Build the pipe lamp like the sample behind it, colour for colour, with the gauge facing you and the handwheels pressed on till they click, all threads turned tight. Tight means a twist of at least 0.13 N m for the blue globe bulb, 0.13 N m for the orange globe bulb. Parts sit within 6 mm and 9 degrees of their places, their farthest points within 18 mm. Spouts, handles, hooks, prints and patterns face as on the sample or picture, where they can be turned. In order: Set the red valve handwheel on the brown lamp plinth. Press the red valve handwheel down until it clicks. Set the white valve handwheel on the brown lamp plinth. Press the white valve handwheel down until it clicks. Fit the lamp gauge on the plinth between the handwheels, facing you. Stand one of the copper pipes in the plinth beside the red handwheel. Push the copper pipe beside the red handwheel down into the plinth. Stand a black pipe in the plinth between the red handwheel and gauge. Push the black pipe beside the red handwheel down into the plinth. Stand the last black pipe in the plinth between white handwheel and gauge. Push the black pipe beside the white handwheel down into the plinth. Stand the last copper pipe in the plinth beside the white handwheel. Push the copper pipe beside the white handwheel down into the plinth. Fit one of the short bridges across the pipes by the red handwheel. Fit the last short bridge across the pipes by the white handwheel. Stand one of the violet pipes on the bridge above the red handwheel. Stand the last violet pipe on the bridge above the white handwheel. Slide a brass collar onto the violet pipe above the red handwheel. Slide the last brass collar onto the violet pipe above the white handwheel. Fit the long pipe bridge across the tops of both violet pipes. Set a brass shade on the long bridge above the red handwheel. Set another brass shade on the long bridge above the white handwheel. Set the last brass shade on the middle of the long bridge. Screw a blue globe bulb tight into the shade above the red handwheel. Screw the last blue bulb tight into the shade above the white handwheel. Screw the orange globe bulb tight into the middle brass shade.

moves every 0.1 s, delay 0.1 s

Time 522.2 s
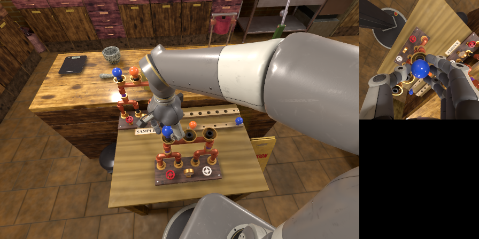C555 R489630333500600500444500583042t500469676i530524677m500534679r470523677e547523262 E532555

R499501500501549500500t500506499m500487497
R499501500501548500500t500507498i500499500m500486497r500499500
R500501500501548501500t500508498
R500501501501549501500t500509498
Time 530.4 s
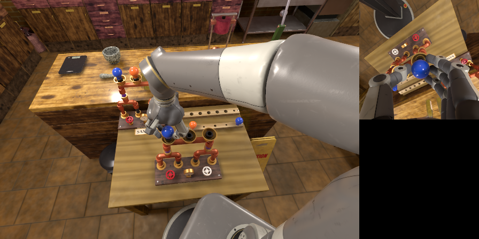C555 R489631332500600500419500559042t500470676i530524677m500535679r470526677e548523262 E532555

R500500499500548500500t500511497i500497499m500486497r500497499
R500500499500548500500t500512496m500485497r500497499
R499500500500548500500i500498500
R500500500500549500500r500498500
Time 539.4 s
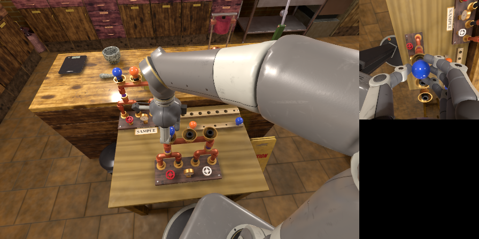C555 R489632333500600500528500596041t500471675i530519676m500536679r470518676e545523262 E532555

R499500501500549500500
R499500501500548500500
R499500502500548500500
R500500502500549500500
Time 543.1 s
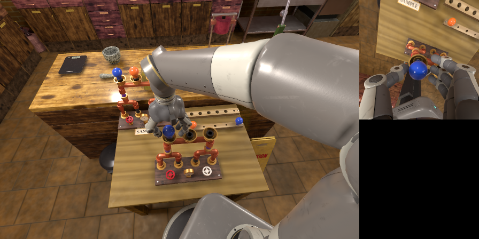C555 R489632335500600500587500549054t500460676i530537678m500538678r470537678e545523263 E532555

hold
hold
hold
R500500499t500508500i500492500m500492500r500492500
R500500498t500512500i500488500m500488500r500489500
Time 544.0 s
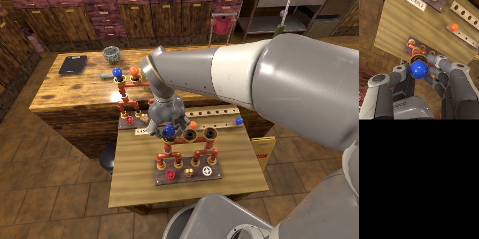C555 R489632334500600500586500551043t500465677i530525678m500532679r470525678e545523263 E532555

R500500498t500520494i500498498m500489497r500498498
hold
R500500499i500496499m500486497r500495499
Rm500483497
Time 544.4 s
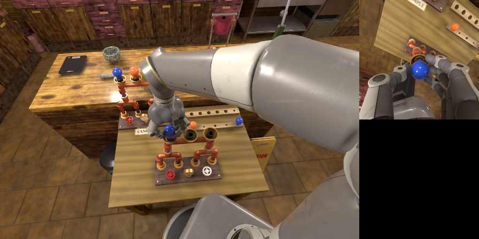C555 R489632333500600500586500551041t500470675i530522676m500534678r470523676e545523262 E532555

R500500499500499501500i500498500
Rm500482496
R500500499500500500500i500499500
R499500500500504500500
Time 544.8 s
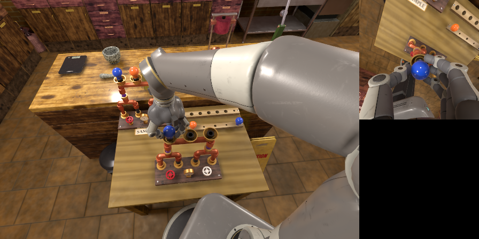C555 R489632333500600500586500552041t500470675i530520676m500534679r470521676e544523262 E532555

R499500501500521501500
R499499502500540501500
R499499503500548500500
R499499503500549500500
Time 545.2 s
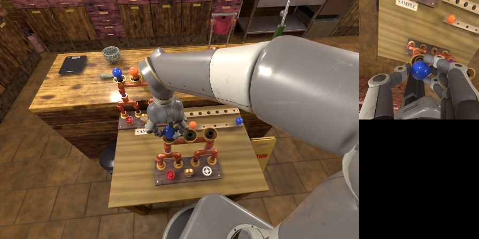C555 R488632334500600500599500512041t500470675i530519676m500534679r470521676e544523263 E532555

R500500502500549501500t500516496i500499500m500481496r500497499
R500500502500550501500t500515496r500494498
R500500503500550500500m500483496r500489497
R498500503500546500500t500513496r500485496
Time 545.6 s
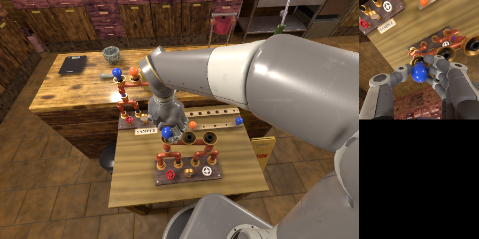C555 R488632335500600500581500441035t500472675i530519676m500530679r470530678e542523263 E532555

R497500501501529500500m500490497r500483495
Rm500495498r500482495
hold
hold
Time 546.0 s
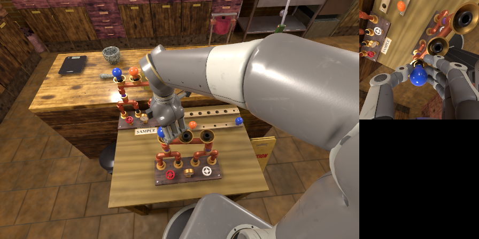C555 R489632336500600500556500417027t500473675i530518676m500524677r470530677e542523263 E532555

R499500499t500509497m500498500r500486497
Rt500503499m500499500r500495499
R499500498t500499500i500501500m500501500r500501500
Rt500498500i500502500m500502500r500502500
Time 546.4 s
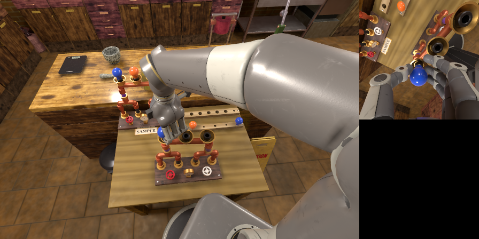C555 R489632335500600500556500417028t500473675i530518676m500524677r470530678e542523263 E532555

R500500498t500497500i500504500m500503500r500503500
R500500498500500500500t500495500i500505500m500504500r500503500
Rt500487500i500516501m500513500r500511500
R501500499i500516502m500514500r500508500
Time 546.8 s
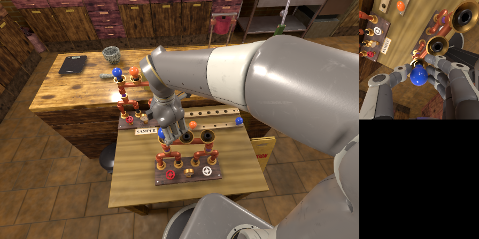C555 R489632335500600500556500417036t500469675i530523676m500528677r470534678e542523262 E532555

R501497499t500492501i500513502m500509501r500504500
R501492499r500499500
R500485500i500503500
R500480500i500502500
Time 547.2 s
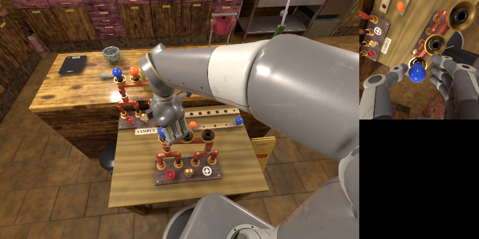C555 R489628334500600500556500417058t500459676i530538678m500540678r470540678e542522260 E532555

R500478500
R500478500
R500483500
R500490500
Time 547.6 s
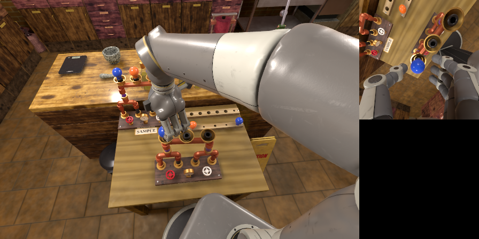C555 R489619334500600500556500417058t500459676i530539678m500540678r470539678e543522256 E532555

hold
hold
hold
hold
R506500500500497500500
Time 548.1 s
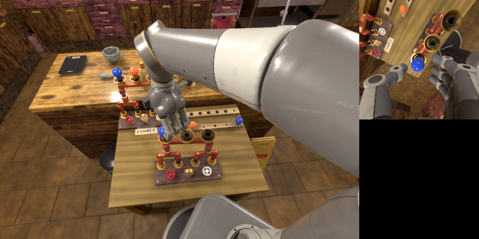C555 R489618334500600500556500417058t500459676i530539678m500540678r470539678e543522256 E532555

R513500500500493500500
R523499499500486500500
R532499499500480500500
R539500499500476500500
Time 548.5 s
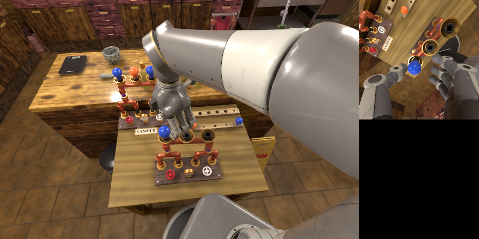C555 R497618334500600500569500427058t500459676i530539678m500540678r470539678e544521250 E532555

R542500500500473500500
R544500500499472500500
R544500500499472500500
R544500500500472499500
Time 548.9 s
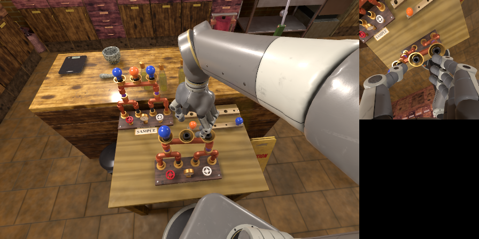C555 R515618334499600500592501461058t500459676i530539678m500540678r470539678e544520243 E532555

R543500500500472499500
R538502499500474500500
R531506500500478500500
R520513500500487499500
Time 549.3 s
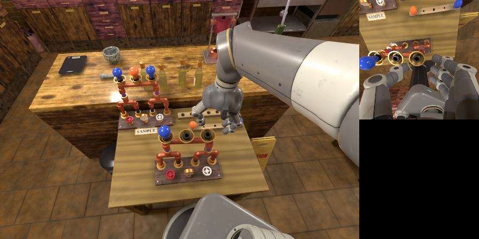C555 R533619334499600500600501501058t500459676i530539678m500540678r470539678e545520240 E532555

R510521500
R503525500500499499500
R501525500
R500522500
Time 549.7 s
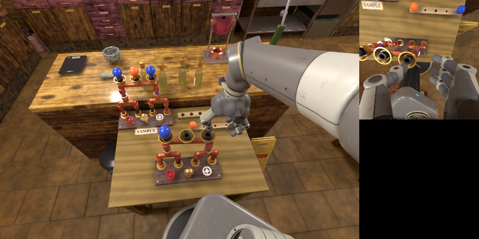C555 R538629334500600500600500509058t500459676i530539678m500540678r470539678e546520244 E532555

R499518500
R500513500
R502509500t500499500
R502507502
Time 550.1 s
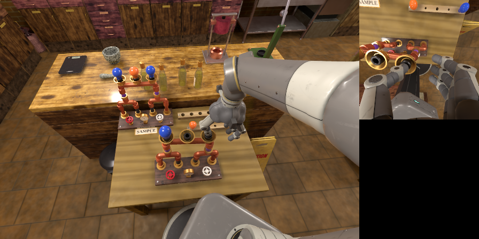C555 R538635334500600500600500509055t500461676i530539678m500540678r470539678e546520247 E532555

R502506503t500495501
R503506504t500494501
R504506504t500493501
R504507503t500493501
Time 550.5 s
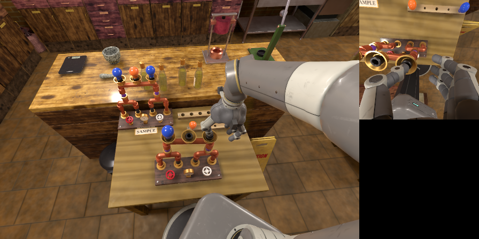C555 R539637335499600500600501509054t500462675i530539678m500540678r470539678e547521249 E532555

R504509503t500494501
R503511502t500494501
R501513500t500495502
hold
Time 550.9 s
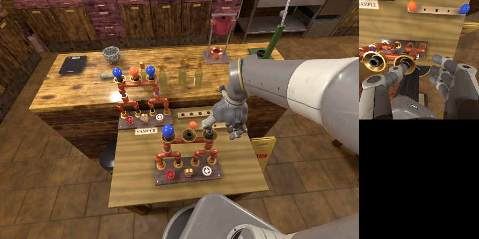C555 R540638337497600501600503509058t500458675i530539678m500540678r470539678e547521251 E532555

hold
hold
R500506498t500500501i500499500m500498500r500499500
R500499498499499496500t500509499i500495499m500494499r500495499
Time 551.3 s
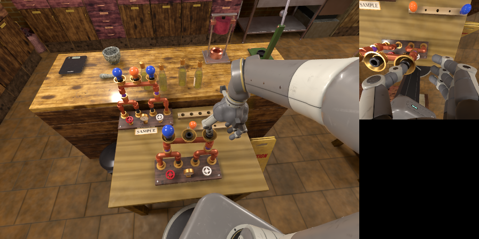C555 R540638337496600501599504509058t500459675i530539678m500540678r470539678e548521251 E532555

R500486499500496496500t500519496i500490498m500490498r500490498
R501470500501495497500t500524494i500487498m500487497r500487498
R500460499500495498500t500495502i500503501m500503501r500503501
R496461499500494499500t500487504
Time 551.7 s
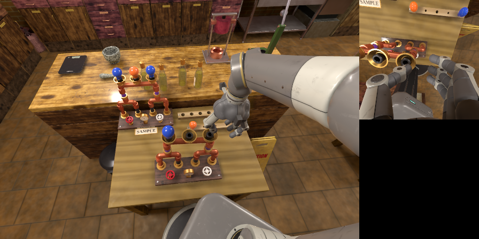C555 R541629336499600501599501515029t500476671i530529676m500529676r470529676e546520245 E532555

R481472500500493499500
R465484499499492499500
R456493498499492500500
R454499498500493500500m500501500
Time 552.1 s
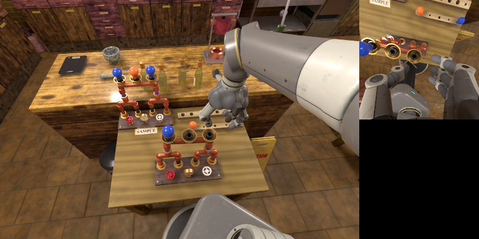C555 R532619336500600500597500525051t500462676i530537678m500537678r470537678e545520243 E532555

R454500497500494500500
R453500497500493501500
R453500497500493501500
R455500498500493501500
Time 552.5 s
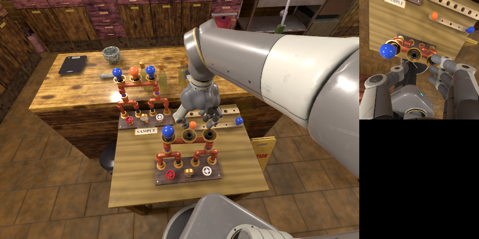C555 R509618335500600500593500536053t500461676i530537678m500537678r470537678e544521248 E532555

R459500497500494501500
R464500497500495501500
R474500498500496501500
R485500499
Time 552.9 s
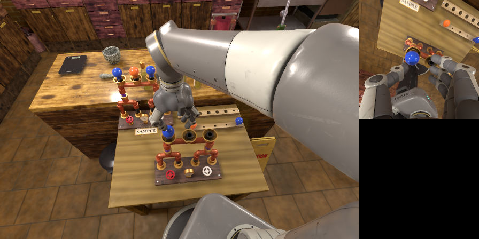C555 R493618334500600500590500544053t500461676i530537678m500537678r470537678e543521253 E532555

R494500500500499500500
R499500500
hold
hold
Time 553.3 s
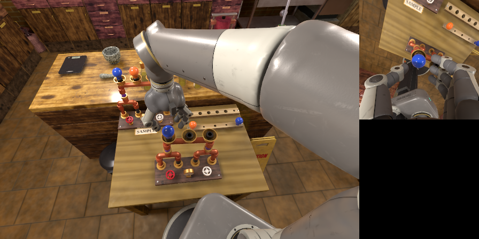C555 R489618334500600500589500546053t500461676i530537678m500537678r470537678e542522256 E532555

R501504499500500501500
R501509499
R500514500
R500517500
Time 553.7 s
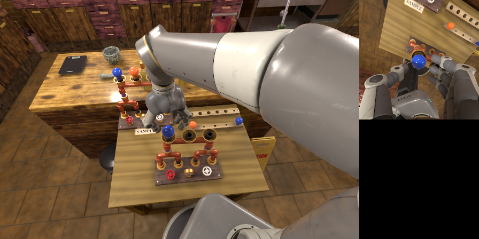C555 R489622334500600500589500545053t500461676i530537678m500537678r470537678e542522257 E532555

R500519500
R500518499
R500514499
R500510499
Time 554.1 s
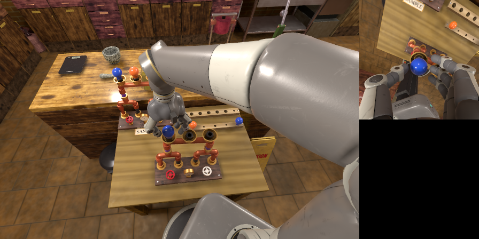C555 R489630333500600500589500546053t500461676i530537678m500537678r470537678e542522260 E532555

R500505500
hold
hold
Rt500504500i500496500m500496500r500496500
R501499500t500512500i500488500m500488500r500488500
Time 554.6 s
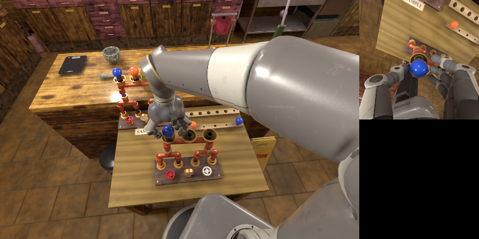C555 R489631334500600500589500545053t500461676i530537678m500537678r470537678e542522260 E532555

R501499500500499500500t500512500m500488500
Ri500488500m500488500r500488500
R500500500t500504499i500501500m500497499r500501500
Rt500510496i500500499m500493497r500500499
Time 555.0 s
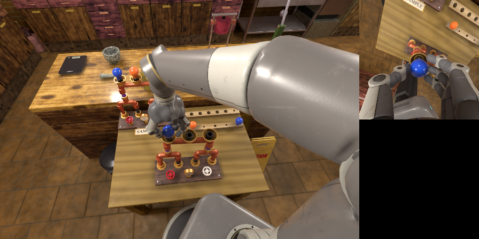C555 R489631334500600500589500546042t500466677i530525678m500532680r470525678e542522260 E532555

R499501500t500517494i500498498m500490496r500498498
Rt500518494i500495498m500488497r500495498
R500499500t500518495i500494499m500485497r500494499
R500499499t500516495m500483496
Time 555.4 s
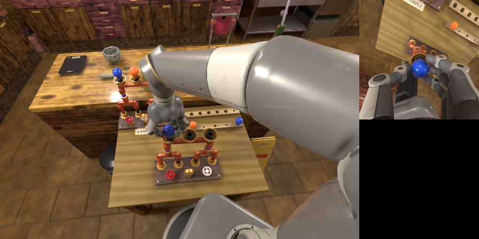C555 R488631334500600500589500546041t500470675i530523676m500534679r470523676e542522260 E532555

Rm500482496
R499500499500500500500t500516495m500481495
Ri500499500r500499500
R499499499500504501500
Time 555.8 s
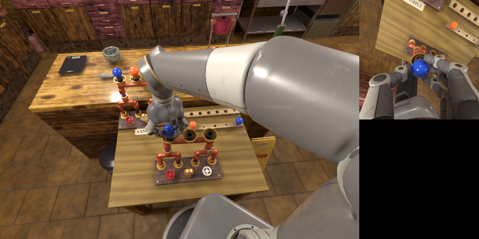C555 R488631333500600500589499546041t500471675i530520676m500535679r470520676e542522260 E532555

R500499499500520501500
R501499499500533500500
R501500500500525500500m500479495r500499499
hold
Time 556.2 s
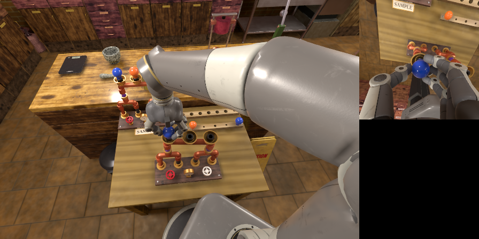C555 R488631333501600501599499515040t500472675i530519676m500535679r470519676e542522260 E532555

hold
hold
R502501500t500507498m500490498
Rt500499500m500499500
R503501500t500499500i500502500m500501500r500502500
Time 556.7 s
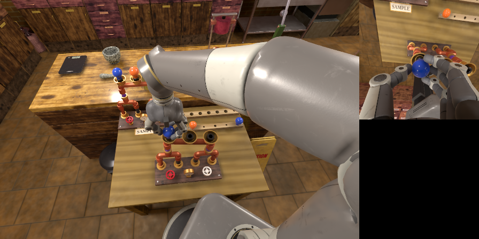C555 R488631333500600501599500514041t500471676i530519676m500536679r470518675e542522260 E532555

Rt500498500i500503500m500503500r500504500
R502501500t500497500i500505500m500504500r500505501
R503501500t500493500i500513501m500507500r500512502
Rt500489500i500516502m500507500r500515502
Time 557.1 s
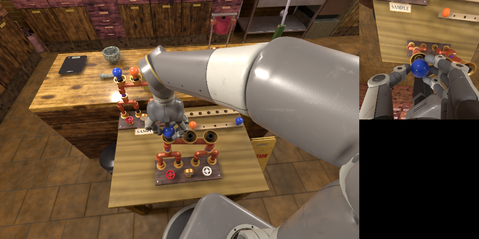C555 R489631333500600500599500513048t500467676i530523676m500539679r470523676e542522259 E532555

R502499500t500489500i500513502m500503500r500514502
R501496500t500494500i500508501m500498499r500509501
R500492500t500498500m500496499
R500486500t500501500i500502500
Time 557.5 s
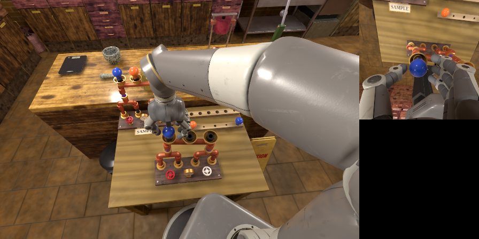C555 R490630333500600500599500513061t500457676i530538678m500542678r470538678e542522259 E532555

R500480500
R500477500i500501500r500501500
R500478500
R500484500
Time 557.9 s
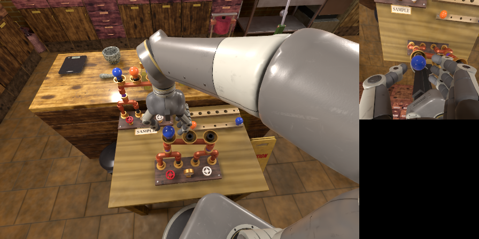C555 R489621333500600501599500513058t500458676i530539678m500540678r470539678e542522255 E532555

R500490500
hold
R500499500
hold
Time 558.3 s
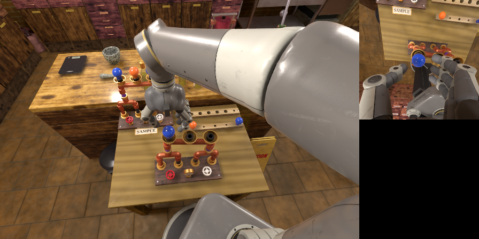C555 R489617333500600501599500513058t500458676i530539678m500540678r470539678e542521254 E532555

hold
R500498500500498501500
R501495500499494501500
R504492502499487500500
R507491505500480500500
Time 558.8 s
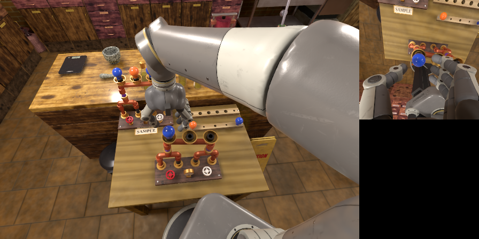C555 R490616333499600500598501518058t500458676i530539678m500540678r470539678e543521254 E532555

R515495509500473500500
R524501514500469500500
R532511521500468500500
R538519525500469500500
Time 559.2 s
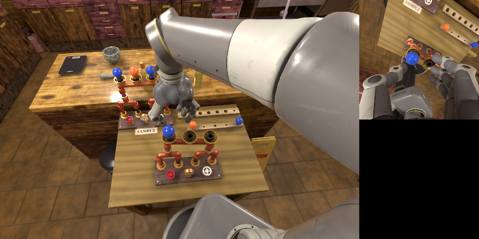C555 R496614337500600500584500554058t500458676i530539678m500540678r470539678e543521254 E532555

R540524525500471500500
R539525524501473500500
R538526524501471500500
R539527524500469499500
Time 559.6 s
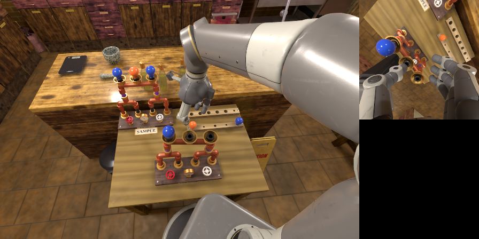C555 R513624348499600500552501586058t500458676i530539678m500540678r470539678e546522261 E532555

R539527525500469499500
R538527524501468500500
R538527523501468500500
R539526524501468500500e522512526
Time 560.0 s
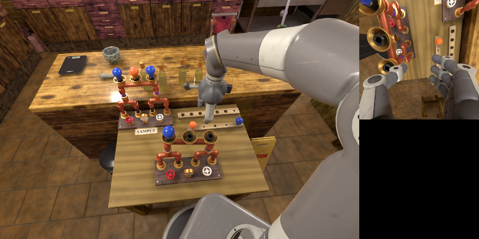C555 R531636359500600499505501600058t500458676i530539678m500540678r470539678e552526272 E532555

R538526525501468500500
R538527524501469500500
R538527524501468500500
R538527524501468500500
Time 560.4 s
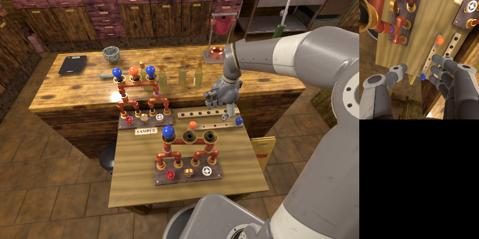C555 R548648370499600500457500590058t500458676i530539678m500540678r470539678e562532284 E532555

R539527525501468500500
R538526524501469499500
R538526524501469499500
R537527524501469500500
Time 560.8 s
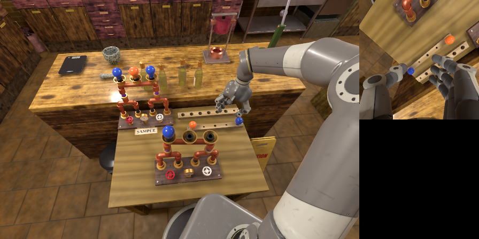C555 R565661381499600500419500559058t500458676i530539678m500540678r470539678e574542296 E532555

R538529523501470500500
R537530523501471499500
R533533522501470499500
R530536520501468500500
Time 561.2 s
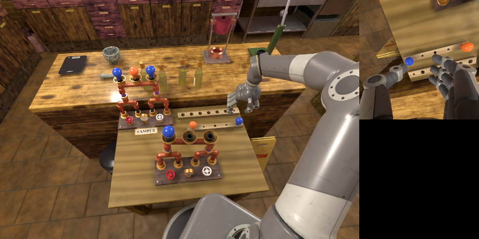C555 R582674391499600499401499516058t500458676i530539678m500540678r470539678e585556306 E532555

R525538516501467500500
R519537512501468499500
R512532508501472499500
R506527505501477500500
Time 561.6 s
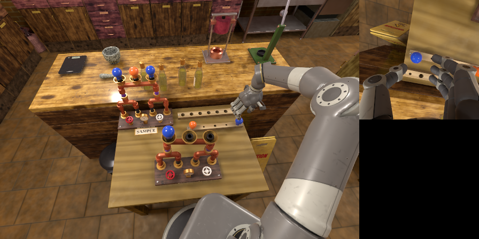C555 R594692399500600499408499461058t500458676i530539678m500540678r470539678e595575314 E532555

R502519502501484500500
R500510500501491500500
R499504499
R500501499500499500500
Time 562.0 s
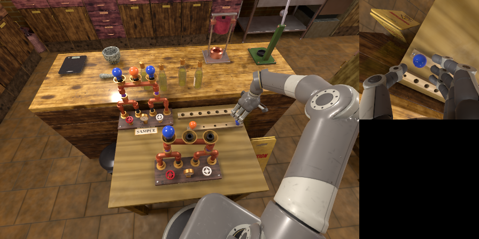C555 R596699400499600500418499443058t500458676i530539678m500540678r470539678e596579315 E532555

R500500500
hold
hold
hold
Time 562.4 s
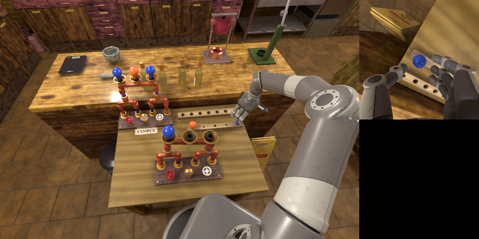C555 R595700400499600500418499442058t500458676i530539678m500540678r470539678e597579315 E532555

R500504500
R500509501500500499500
R500516501
R500520501
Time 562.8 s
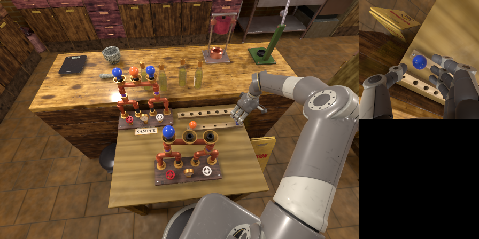C555 R595702400500600500418500442058t500458676i530539678m500540678r470539678e596581316 E532555

R500519501
R500516501
R500512500
R500509499
